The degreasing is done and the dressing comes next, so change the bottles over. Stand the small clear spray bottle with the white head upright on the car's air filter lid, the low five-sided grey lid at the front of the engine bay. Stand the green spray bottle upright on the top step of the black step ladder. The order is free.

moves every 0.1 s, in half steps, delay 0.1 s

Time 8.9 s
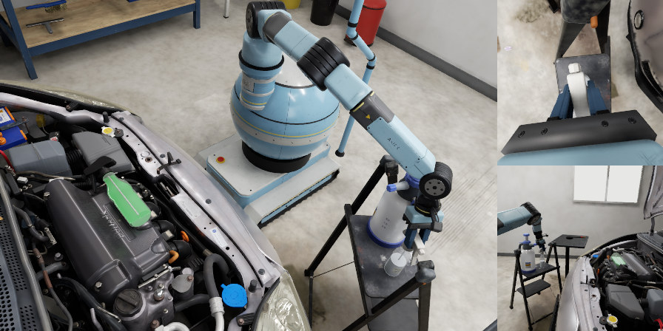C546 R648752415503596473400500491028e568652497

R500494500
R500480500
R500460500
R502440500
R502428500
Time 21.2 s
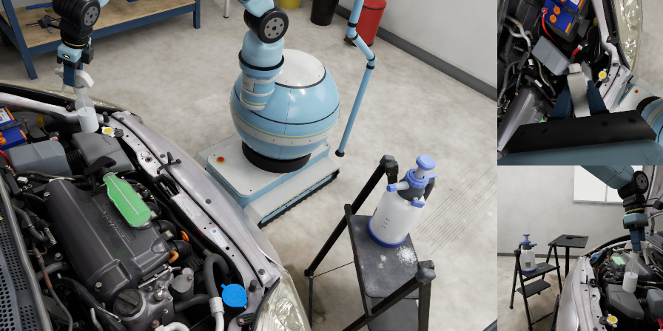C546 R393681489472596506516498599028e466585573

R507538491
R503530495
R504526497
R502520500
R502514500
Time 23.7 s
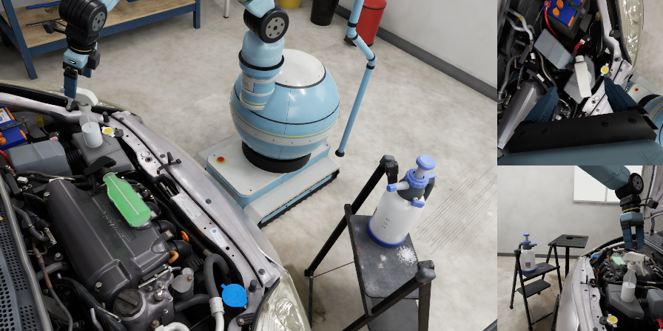C546 R400673481472596507517498599094e471584568

R561486415494522503500
R559502417492530503500
R557506428492534503500
R548510435492536503500
R547510440490536504500
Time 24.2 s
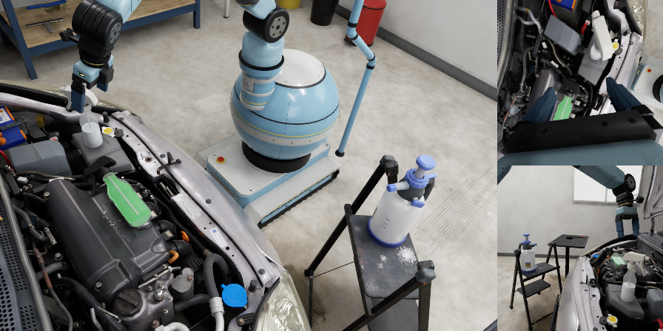C546 R415671460472596509541503591094e476590552

R544512444491538506500
R544512444491538506500
R543512442490536504500
R544516444490536504500
R544518446491536506500
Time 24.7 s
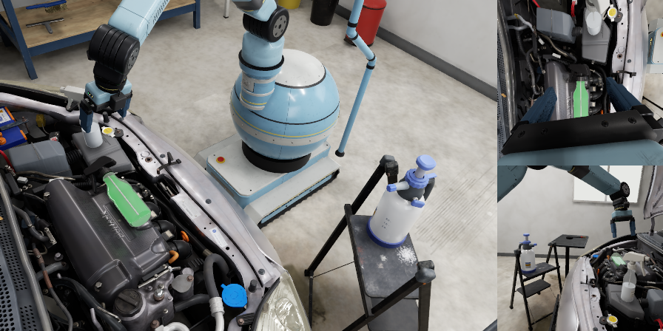C546 R428676442472595511571513569094e481597538

R544518444491536506500
R542518445491536506500
R542520445491536506500
R542522447491536506500
R542524449491536506500
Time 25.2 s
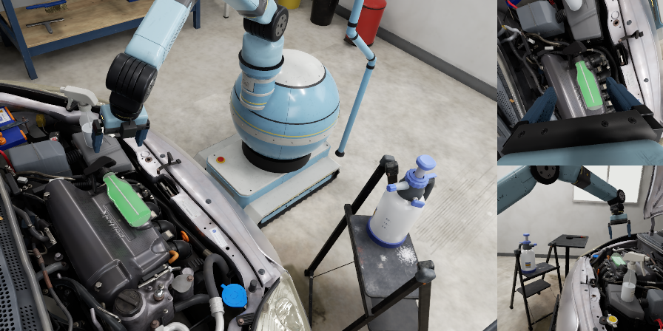C546 R439682427471595513589522539094e488607524

R540528447491536506500
R538532449491536506500
R533538452489534506500
R528542459489532506500
R516546471490530504500
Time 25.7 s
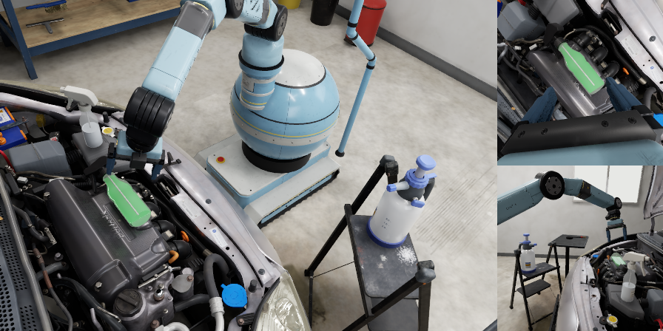C546 R447691415470594514595529509094e494621512

R506544485492528503500
R499524496489534506500e497516492
R504506497485546507500
R500496502481558509500
R500496502477568510500
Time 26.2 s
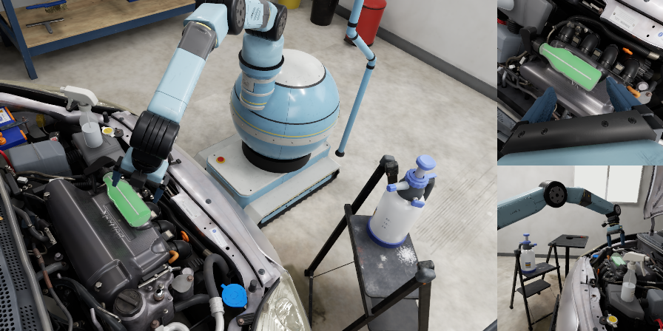C546 R449699411471595514590532472094e495626509

R502496502474578512500
R500496500474586512500
R502498500472590513500
R500496502470592513500
R500496502470594513500
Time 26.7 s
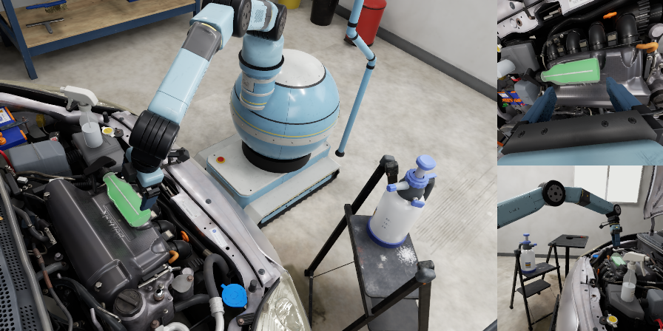C546 R449699411471595514540525412094e500625508

R500496500472594513500
R502498500472590513500
R502496502474586514500
R502496502476580512500
R500498500477572510500
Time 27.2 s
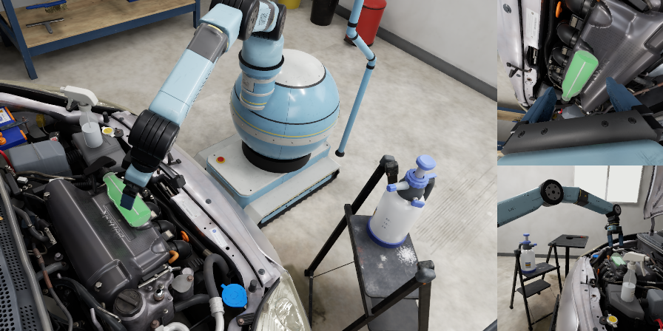C546 R449699411470594515458501409094e505626506

R500496502479560509500
R504496499485548508500
R500494502491528506500
hold
R500494502500500500500
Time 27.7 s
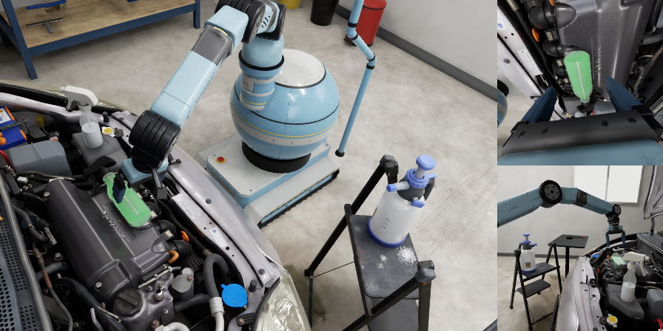C546 R449698412470594514424485436094e507625505

hold
hold
R502496500506478497500
R500496500515454493500
R500496502521432491500
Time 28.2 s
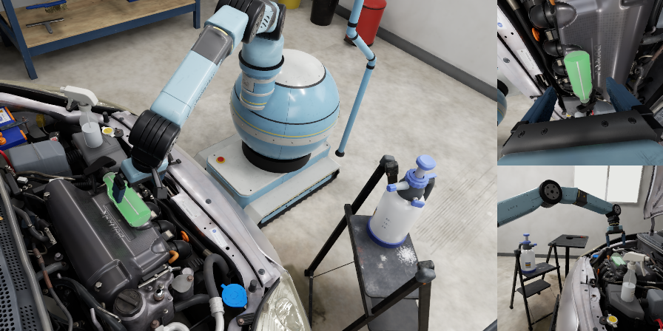C546 R449699411470594514432489428094e506626505

R500498502526418488500
R502496502530406485500
R502498500532400485500
R500496502532398485500
R502496502532396485500
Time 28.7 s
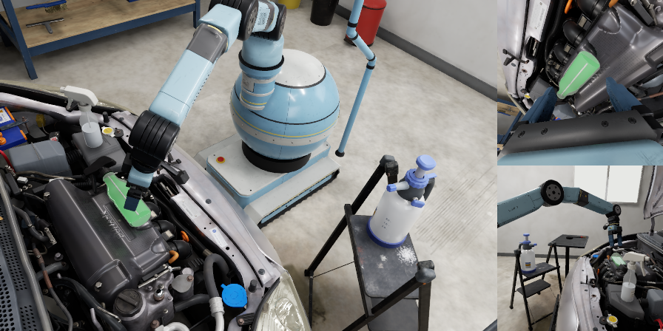C546 R449699412471594514517520403094e501625507

R500498502532396485500e473500508
R500496500532396485500
R500498500532400485500
R502496502528406487500
R500496502524420488500
